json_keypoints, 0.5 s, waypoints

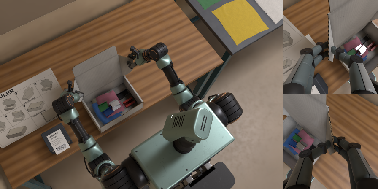R 594 -164 1028, 48 35 -80, 61 -79 2, 0, tips 0 -6 144, 12 7 147, -12 8 146. L 600 160 1028, 45 -37 -81, -66 -75 -2, 0, tips 0 7 144, 12 -7 147, -12 -5 146. Base. Camera -25 294 2476, 27 -26 -93, -57 -82 6
{"right": {"points": [536.5, -206.3, 1124.2, 588.0, -156.4, 1027.5, 600.2, -172.3, 1027.9], "thumb": [0.0, -6.4, 143.7], "index": [11.5, 6.6, 147.4], "middle": [-11.5, 7.5, 145.6]}, "left": {"points": [545.8, 205.0, 1124.6, 593.5, 152.6, 1027.3, 606.6, 167.6, 1027.7], "thumb": [0.0, 7.3, 143.7], "index": [11.5, -7.4, 147.3], "middle": [-11.5, -5.2, 145.6]}, "base": [0.0, 0.0, 0.000]}

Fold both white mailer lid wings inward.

{"right": {"points": [527.8, -191.0, 1121.1, 585.5, -146.1, 1025.4, 595.3, -164.0, 1025.1], "thumb": [0.0, 16.0, 130.2], "index": [11.5, -17.5, 133.4], "middle": [-11.5, -11.6, 136.2]}, "left": {"points": [536.2, 187.7, 1121.3, 591.3, 140.9, 1025.1, 601.8, 158.0, 1024.8], "thumb": [0.0, -15.2, 130.2], "index": [11.5, 16.6, 133.4], "middle": [-11.5, 13.0, 136.6]}, "base": [0.1, 0.1, 0.000]}
